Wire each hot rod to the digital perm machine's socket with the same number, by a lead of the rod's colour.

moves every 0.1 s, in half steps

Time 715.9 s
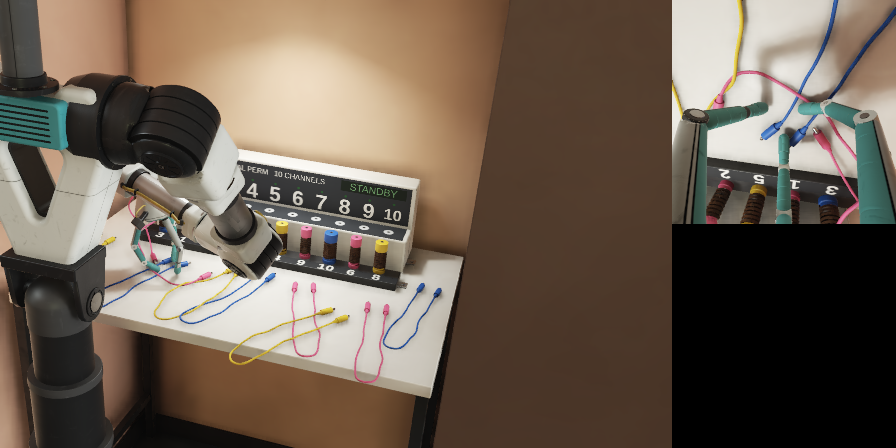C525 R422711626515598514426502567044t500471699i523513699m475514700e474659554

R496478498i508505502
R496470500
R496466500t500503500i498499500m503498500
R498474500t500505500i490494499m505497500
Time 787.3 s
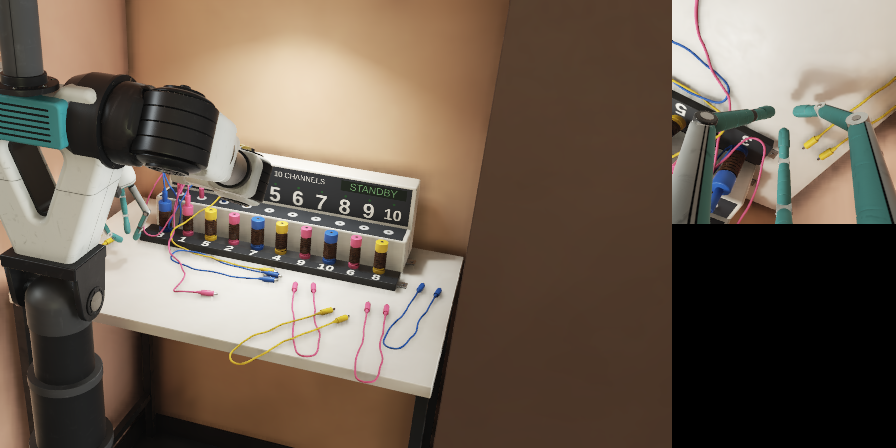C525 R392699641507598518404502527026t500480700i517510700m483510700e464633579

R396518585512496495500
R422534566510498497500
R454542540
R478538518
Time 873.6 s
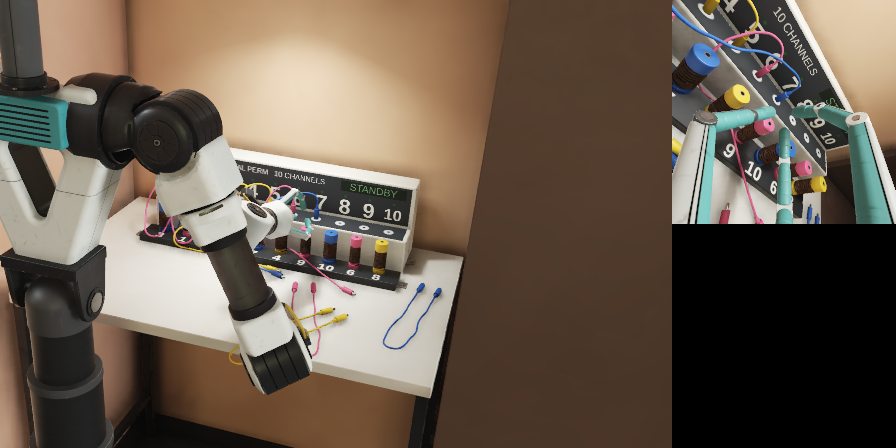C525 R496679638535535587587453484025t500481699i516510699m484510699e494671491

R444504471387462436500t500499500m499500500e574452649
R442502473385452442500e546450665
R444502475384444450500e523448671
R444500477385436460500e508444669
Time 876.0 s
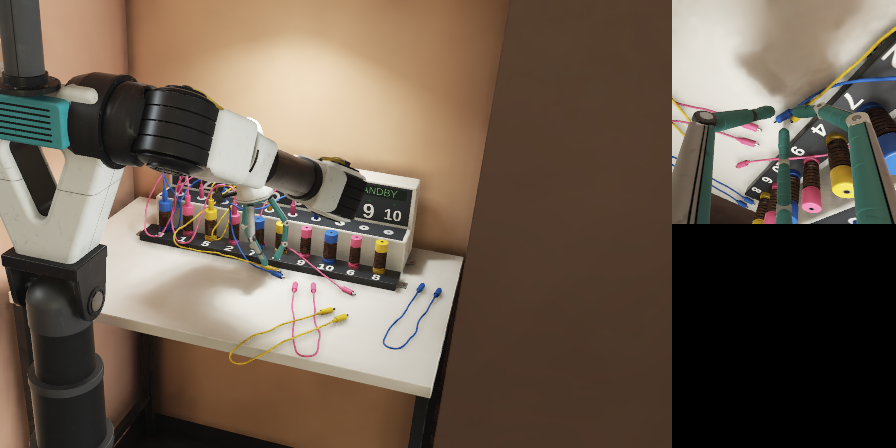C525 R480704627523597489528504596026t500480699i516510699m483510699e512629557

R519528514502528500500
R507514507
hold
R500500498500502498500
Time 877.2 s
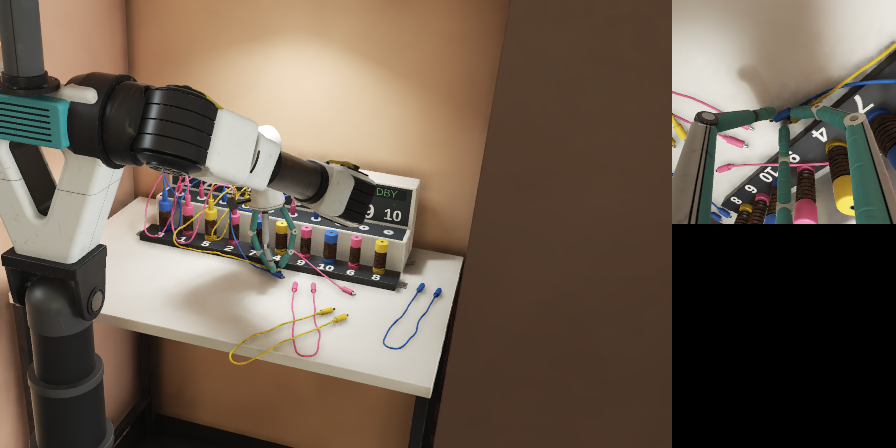C525 R484708627513599493503507600022t500482699i514508699m486509699e516629553

R524506476507398535500i502501501e570474432
R520512482508418525500
R511520487507446517500
R503522494
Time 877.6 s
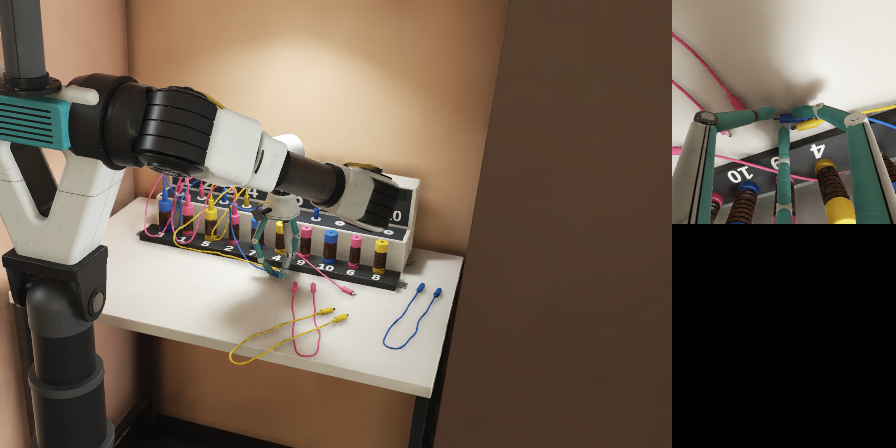C525 R486710625501600500459500591024t500482699i516509700m484509699e525625544

R498520498t500502500i497499500m502499500
R496510498500498500500t500504500i495497500m504498500
R498504498t500504500
Rt500504500i495497500m504498500
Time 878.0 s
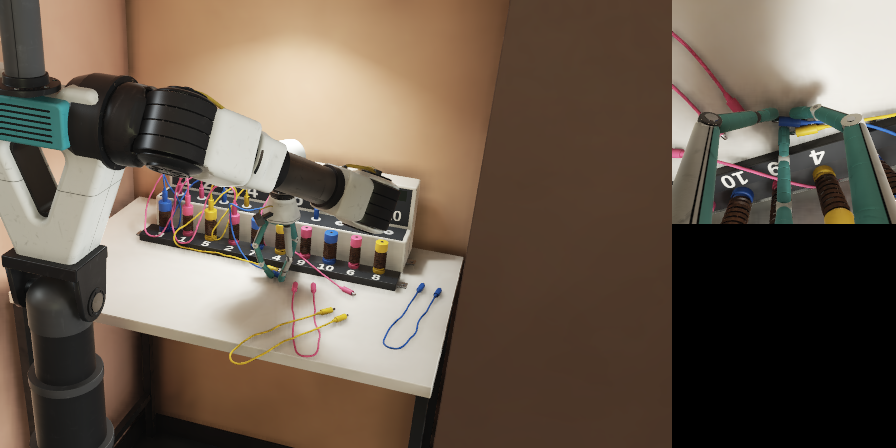C525 R486712625500600500457500590017t500486699i513507700m487508700e525626543

Rt500504500i500500499m500500499
Rt500504501m499500500
Rt500501500
Rt500502498i493496498m507496498
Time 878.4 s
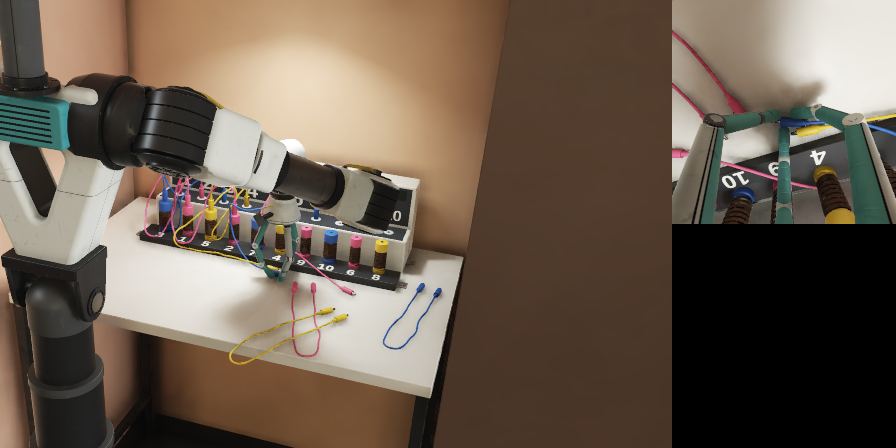C525 R486712625500600500457500590015t500489700i513507699m486508700e525626543

Rt500506497i488493496m513492495
Rt500510496i484491495m516491494
Ri487495496
Ri490500497m514491495
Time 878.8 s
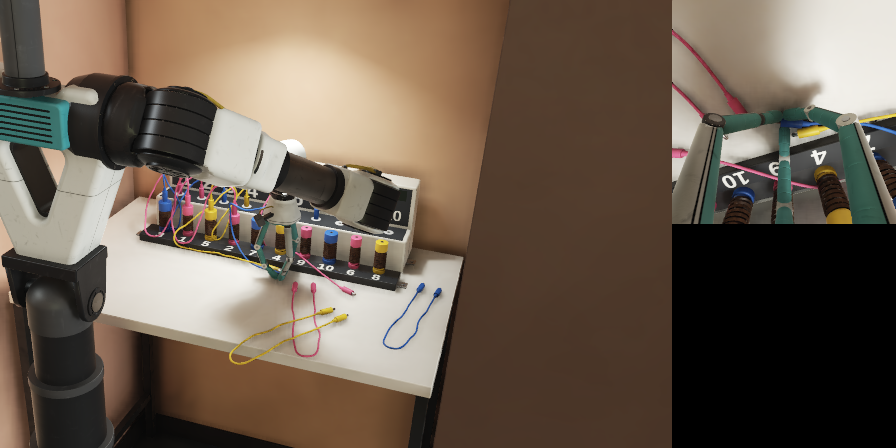C525 R486712625500600500457500590008t500491698i507501697m488508699e525626543

R496498498m514490495
R495498492i491502498m514489495
R491496483
R487496469500508500500
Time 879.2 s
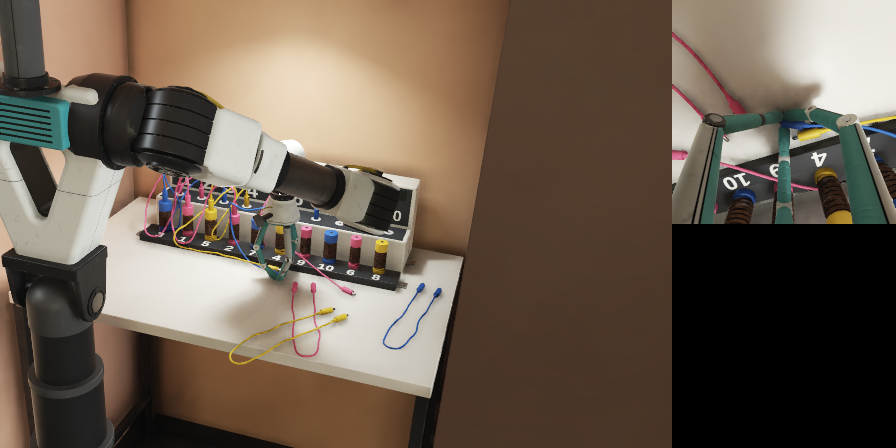C525 R486712624500600500457500591008t500492697i507502698m487508699e526626542

R478496456500518500500i490501497m514488494
R469496445500532500500
R461496438500542500500t500506498m516488493
R457496436500548500500
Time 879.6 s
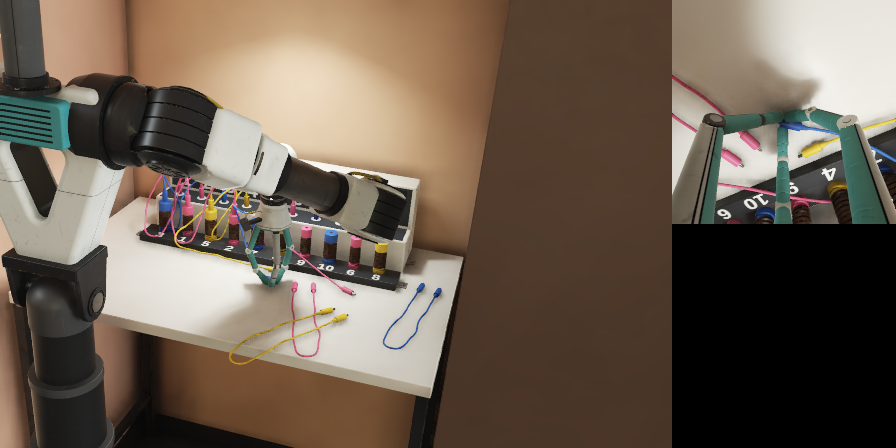C525 R481712614500600500475500597008t500492697i506503697m486506699e528628537

R459498438500550500500
R466498451500542500500
R475498464500530500500t500504499i494500498m513492495
R484500481500516500500t500501500i498500500m504497499
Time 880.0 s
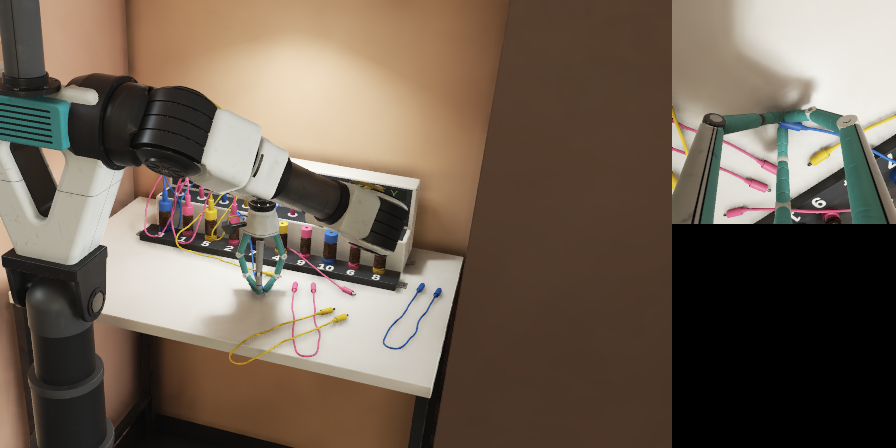C525 R476712607500600500498500600008t500492698i506503697m485506700e528631532

Rt500499500i501500500m499500500
R496500496t500499500i501501500m499501500
Rt500498500i502502500m499501500
R498492498t500498500i502502500m498501500
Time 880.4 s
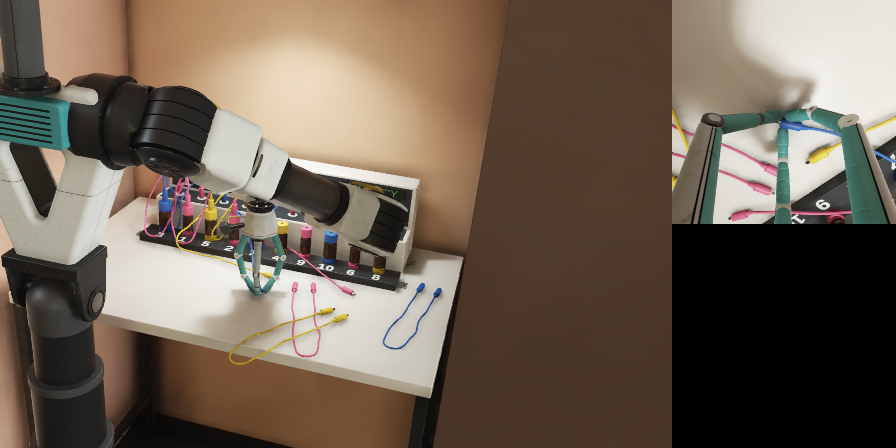C525 R475712606500600500499500600012t500490698i508504698m484508700e528631532

R498482500t500493500i506504500m495503500
R499466508500504498500t500490501i508505501m494504500e505482508
R498458520502508496500i508505501m498503499
R501464540507516491500t500495501i505503501m501501499
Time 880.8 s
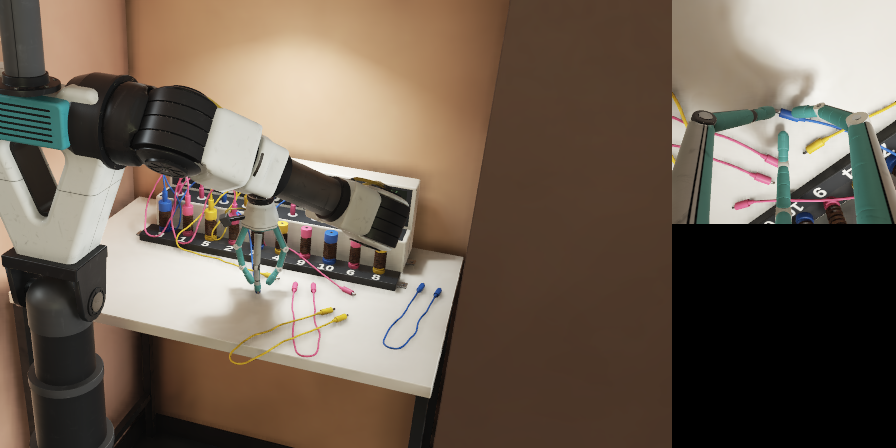C525 R476707608501600501502499600029t500480699i517509698m479511699e529629533

R501478558511524487500i503502501m502500500
R502488572513528483500
R501494576515530483500
R502496574517530483500
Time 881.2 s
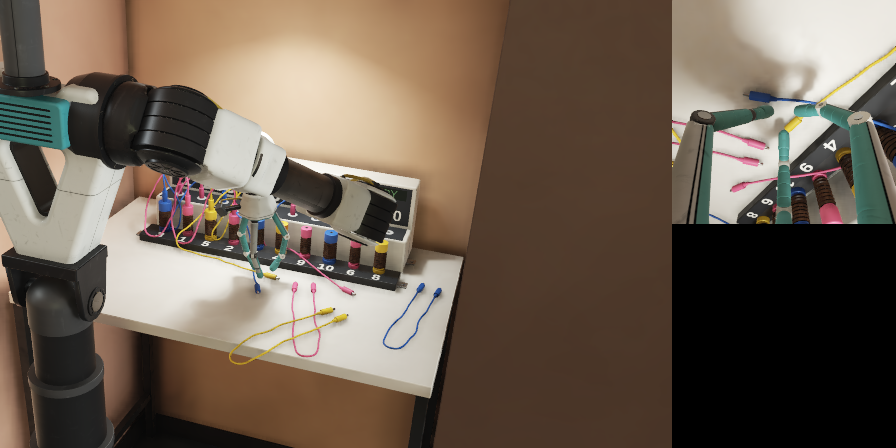C525 R477706620511599507517491598031t500479699i519511699m481511699e524631540

R502496570517528485500t500501500i499499500m502499500
R503496556515522489500t500503500i496498499m505497499
R501496540511516491500t500501500i499499500m502499500
R500496522t500502500i496498499m504498499
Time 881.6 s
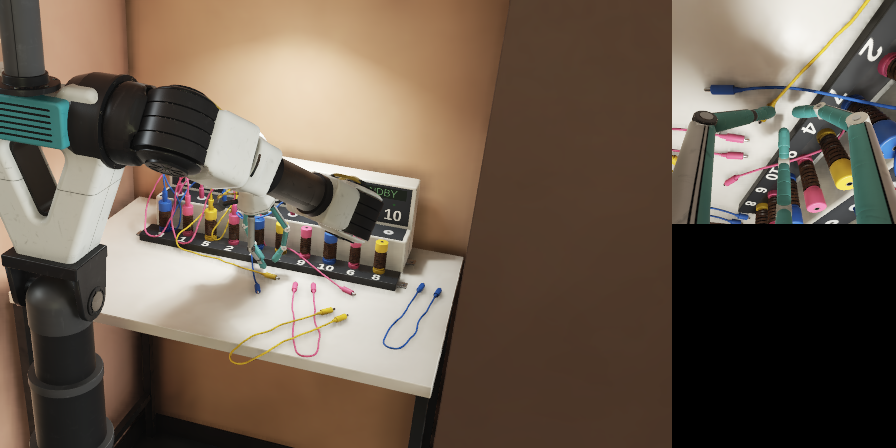C525 R478705630518598513529482594025t500481699i516509699m484509699e519633546

Rt500499501i501501501m499501501
hold
hold
Rm499500500
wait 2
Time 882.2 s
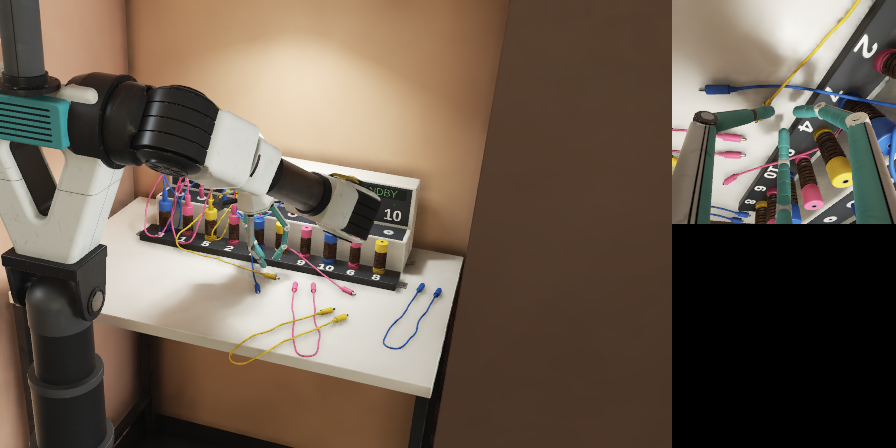C525 R478705631519597514530481594027t500480700i517510700m483510700e518633547

R501502492486506499500
R501504486472510496500
R501506484460514495500e461488557
R499506484460514493500
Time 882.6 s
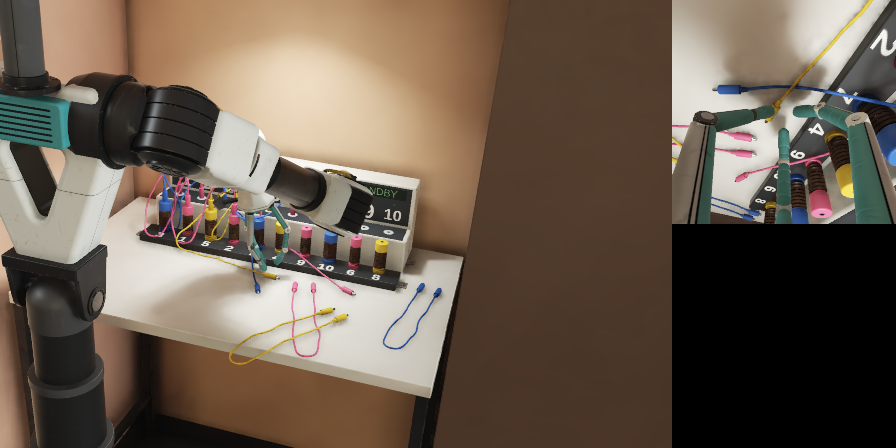C525 R479706628521598501534492594027t500480700i517510700m483510700e514633551

R499502488470512495500
hold
R499498494
hold
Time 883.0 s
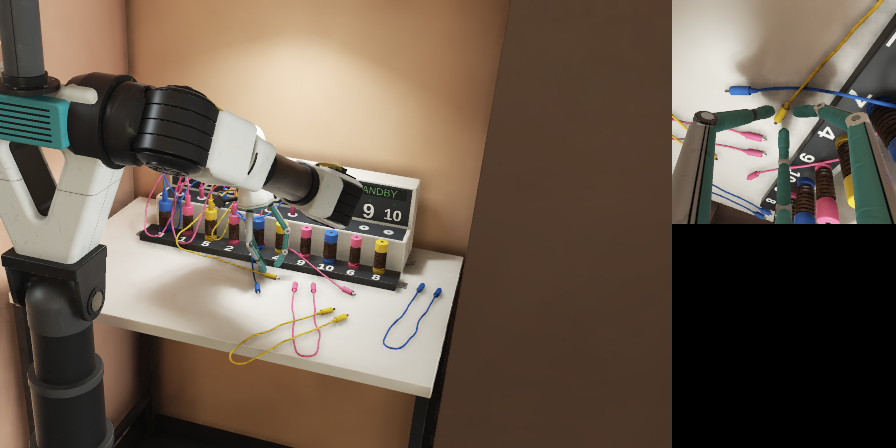C525 R479707626522597487538504592027t500480700i517510700m483510700e510631557

hold
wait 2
R500500498505496510500
R502502498508494519500
R502510496508492521500
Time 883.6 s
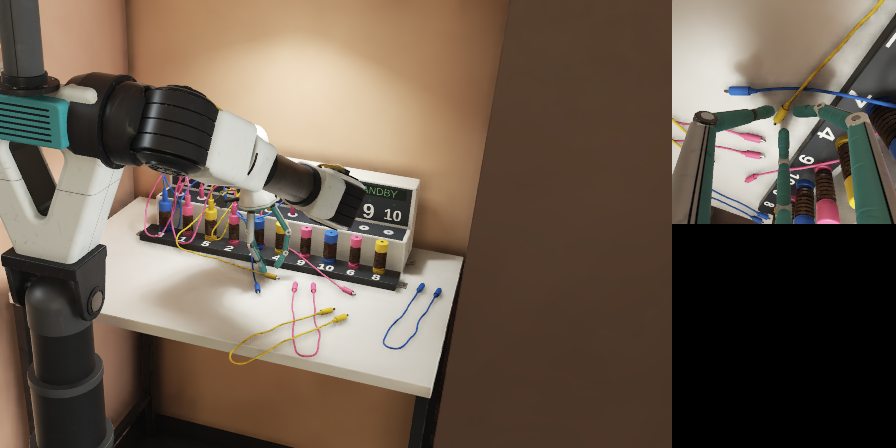C525 R479707626518598489537504593027t500480700i517510700m483510700e512632554

R500518496507494517500
R498520500
R498518500t500504500i497498500m503499500
Rt500506500i495497500m505497500
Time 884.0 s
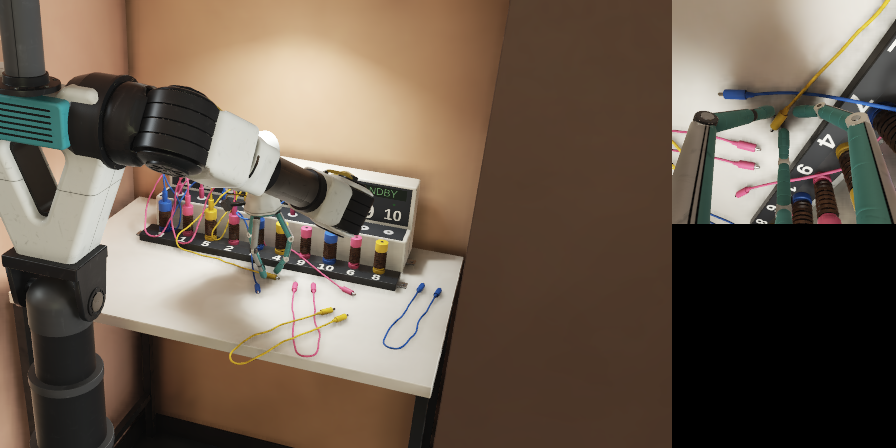C525 R479711626511599492534504594026t500481700i516510700m483510700e515633551

Rt500506500
Rt500506500i495497500m505497500
Rt500506500i495497500m505497500
Rt500501500i495497500m501500500
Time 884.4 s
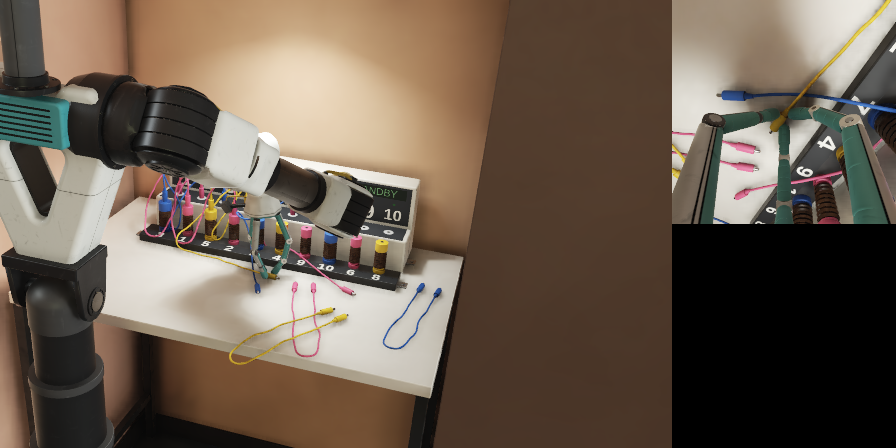C525 R479711626511599492534504594014t500487700i511507700m488507700e514633551

Rt500505498i497498498m504497498
Rt500507497i496497497m506495497
Rt500508498i497496498
Rt500506498
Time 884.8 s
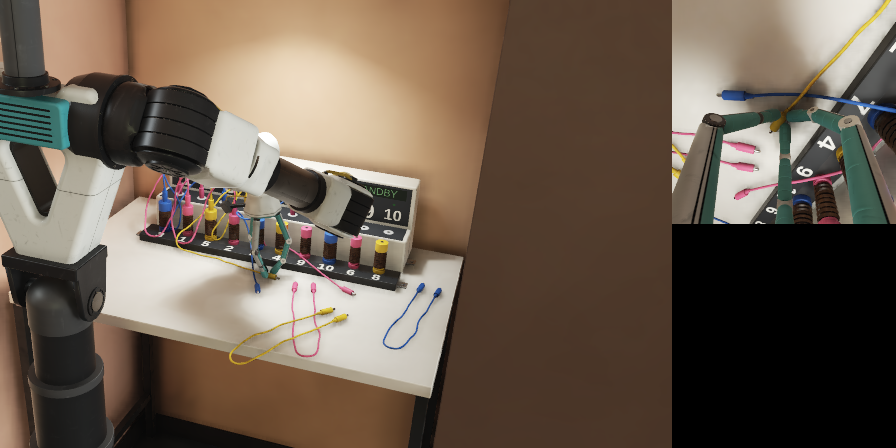C525 R479711626511599492534504594009t500489700i507506698m491507699e514633551

Rm503494498
hold
hold
hold
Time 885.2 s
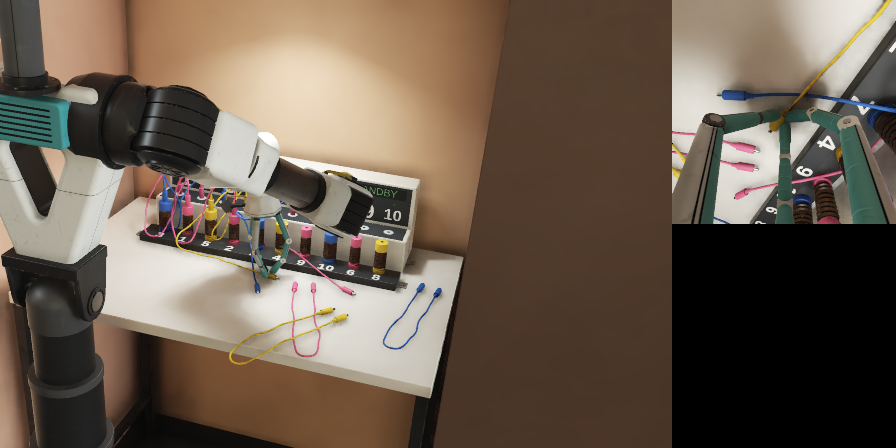C525 R479711626511599492534504594008t500489700i507506699m492507699e514633551

hold
Ri500496499m502494499
hold
hold
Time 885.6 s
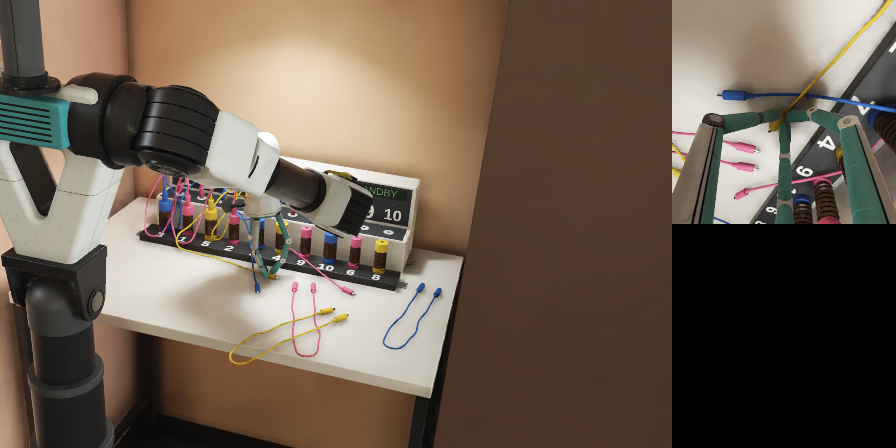C525 R479711626511599492534504594008t500489700i507505699m492506699e514633551

R498502498500500498500
R496506498498500496500
R496512498497500492500
R496518498495500488500
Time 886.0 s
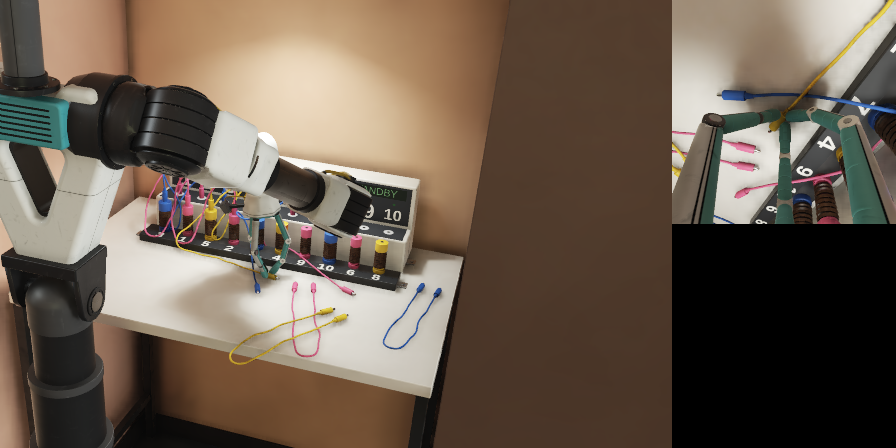C525 R479711626513599492534503594008t500488699i507505698m492506699e514633552

R496524496495500486500
R496528496495498486500
R497528494495500488500t500508498i501496501m501495499
R499528494495500492500t500508499i498496500m504496499
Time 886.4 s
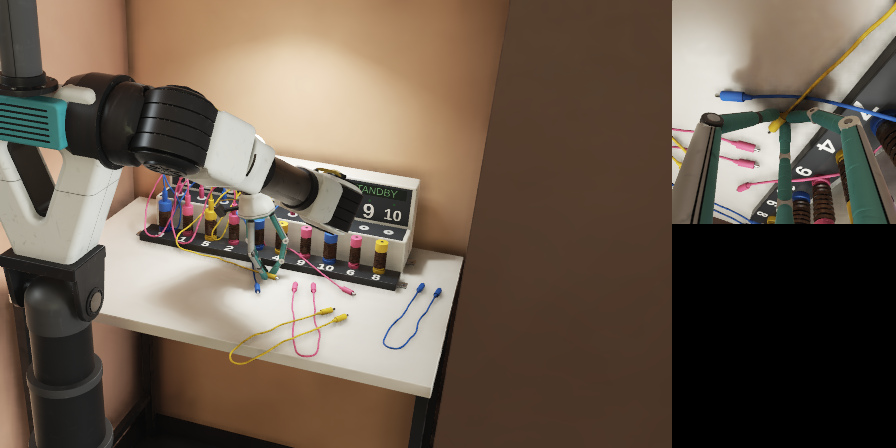C525 R479712626521597489534503594009t500487699i506506698m492507699e510634555

R501528492497500494500
hold
hold
hold
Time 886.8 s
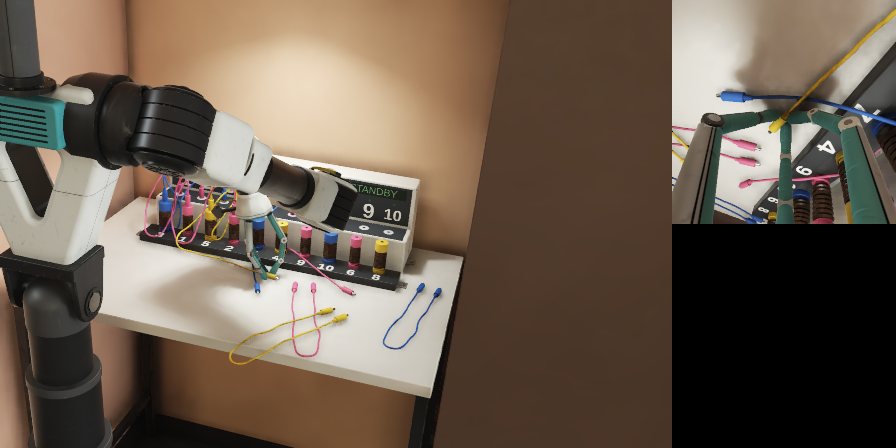C525 R479712626523597488534503594009t500488699i505507698m492508699e509634556

Rt500513496i490491496m512490495
Rt500519494i484487493m518486491
Rt500520493i483486492m519486490
R503524494t500520493i482485491m520485490
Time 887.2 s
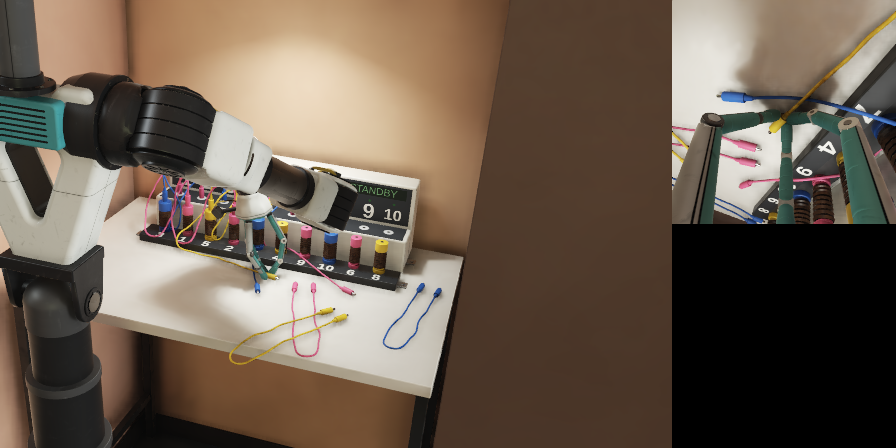C525 R479712626523597488534503594007t500489699i504507697m494508698e509634556

R503518494t500521493i481485491m520484490
R503506494t500522492i480484490m521483489
R503488494t500523492i479483490m522483489
R503468494t500524491i478482488m523482487
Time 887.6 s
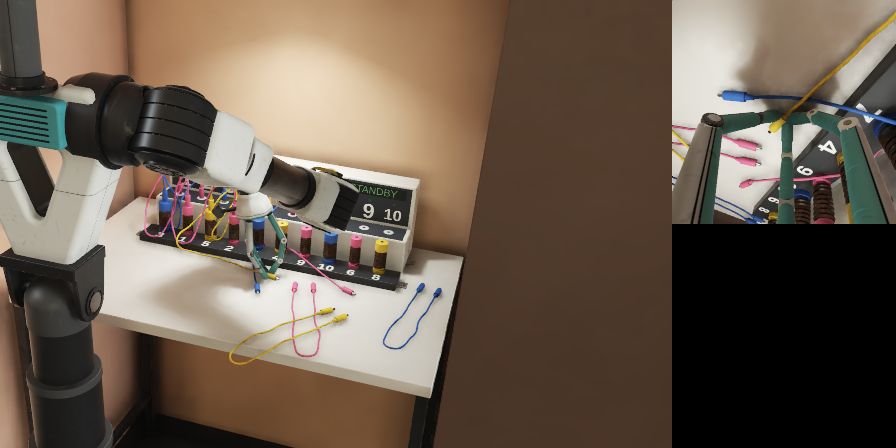C525 R479712626523596488534504594006t500489699i504507697m496507698e509634556

R500460496t500525490i476482487m523481487
R498458498t500526489i475482486m524481486
Rt500527489i474481485m525480485
R496486500t500528488i473480484m527480484
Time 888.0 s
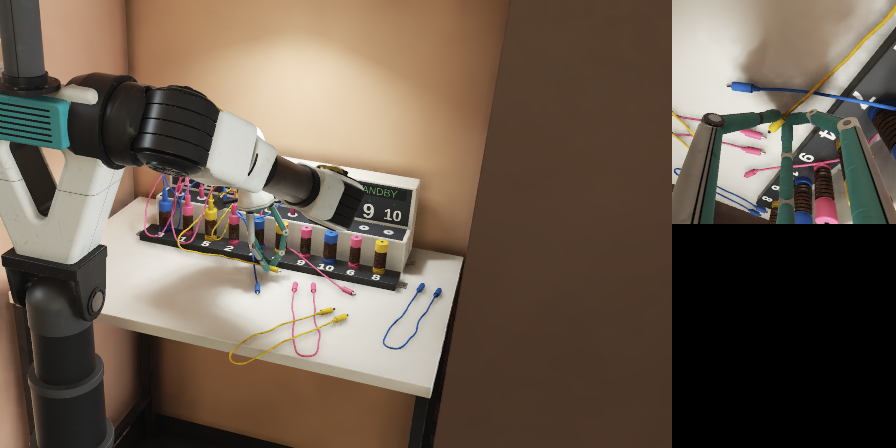C525 R480707625523597488534503594005t500489699i504507697m496507698e511632556

Rt500529488i472479484m528479484
Rt500530487i471479483m529478483
R496496498t500531487i469478482m530477482
hold
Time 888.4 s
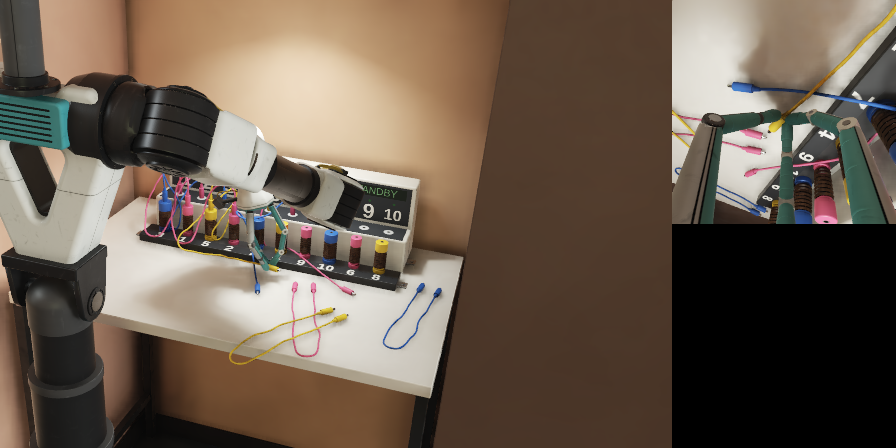C525 R480706626523596488534503594005t500489699i504506697m496507698e511632556

R496502498
R498512498e502498500
R498522498
R498526500
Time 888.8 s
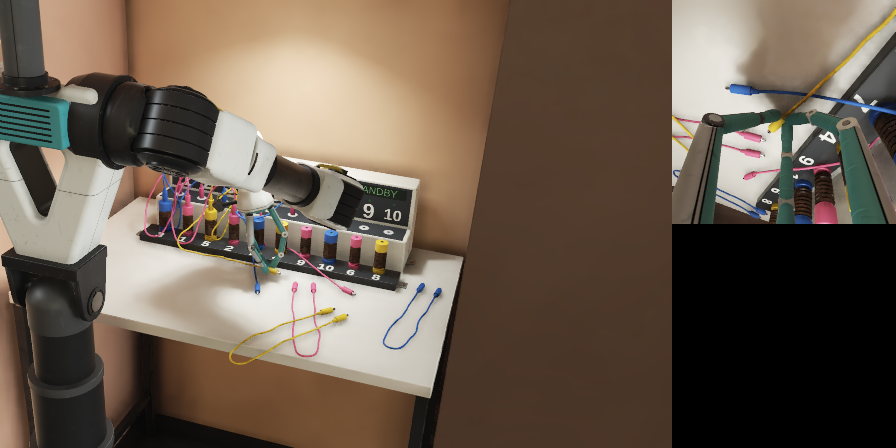C525 R480709625523596488534504594005t500490699i503506697m496507698e510632556

R498522498t500516494i484488492m516488492
R498514498t500499500i500500501m500500501
R498504498i501500500m499500500
Rt500499500i501500500m499501500
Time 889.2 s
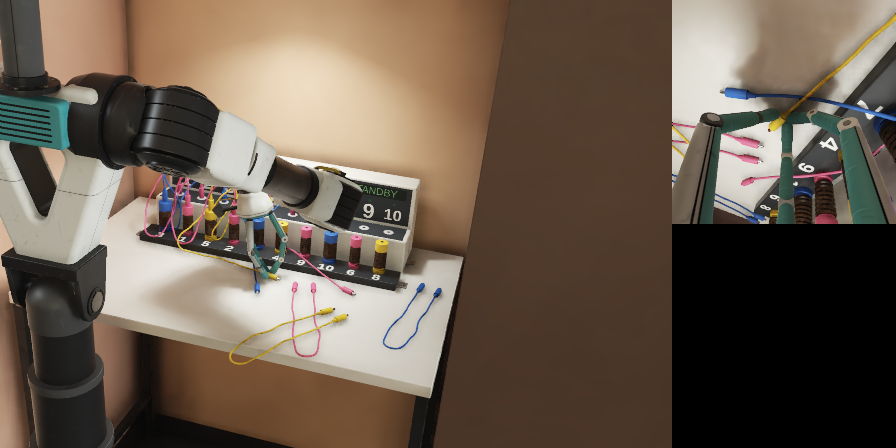C525 R479711625523596488534504594009t500487699i505508699m494508699e510633556

Rt500499500i501500499m499501499
Rt500498499i502501499m498501499
Rt500491500i511504500m491503500
Rt500486500i517506501m485505501
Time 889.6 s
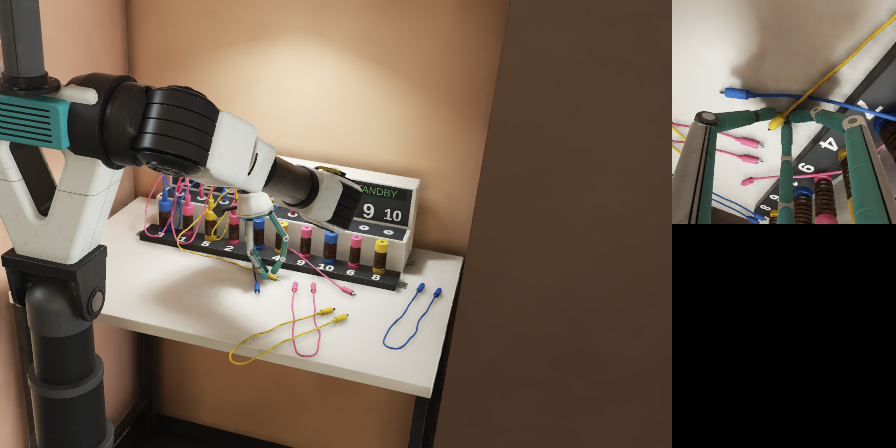C525 R479711625523596488534504594022t500480699i512510698m488511698e510633556

Rt500488501i516506502m485505502
Ri509503501
Ri507502501
Ri506502502m498500500
Ri507502502
Ri507503502
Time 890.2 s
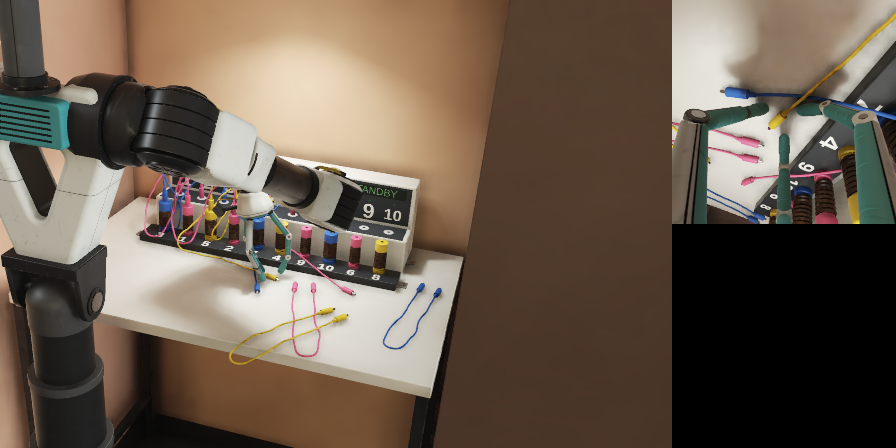C525 R480711625523597488534503594043t500471700i522513699m475514700e510633556

Ri508503502
Ri508503502
R498494500i509503502
R498484500
R496474500i509503502
R496466498i505502501
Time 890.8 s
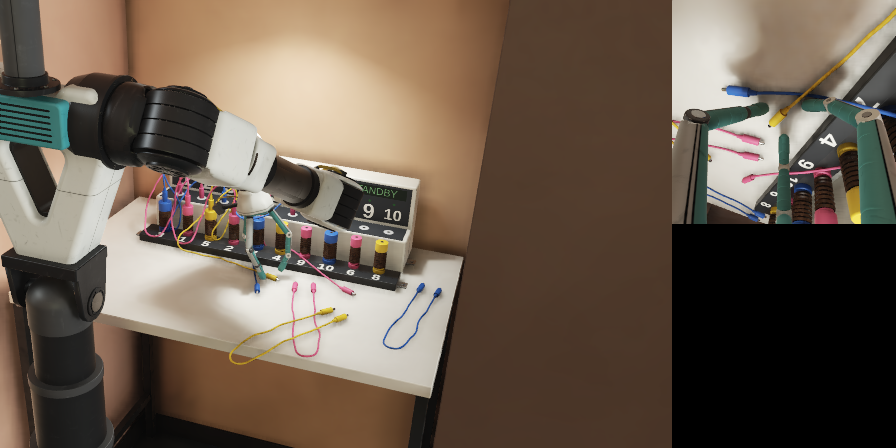C525 R480709626523597488534503594048t500471700i530516701m475514700e510632556

R498470498t500505500i493497499m505497500
R498480498i487494499
Rt500505500i487494499m505497500
Rt500505500i494497500m504498500
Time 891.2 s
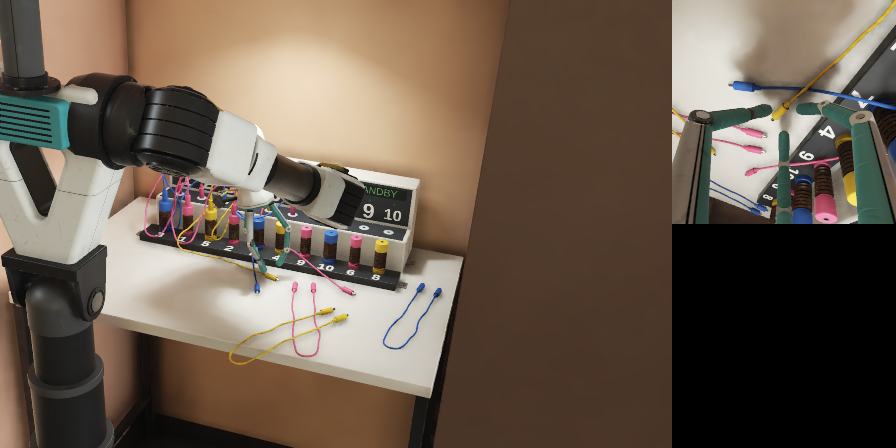C525 R480706625523597488534503594034t500477700i520511700m480512700e511631556

Rt500504499i496498499m505497499
Rt500513496i485492494m517490494
Rt500501500i499500500m501500500
Rt500497502m496503502
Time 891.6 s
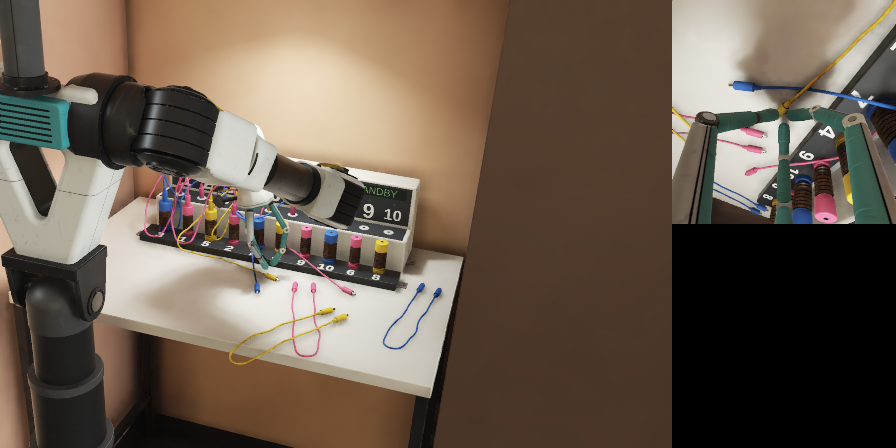C525 R480706625523596488534504594010t500487697i509506697m492505696e511631556

Rm491505503
hold
Rt500499500
hold
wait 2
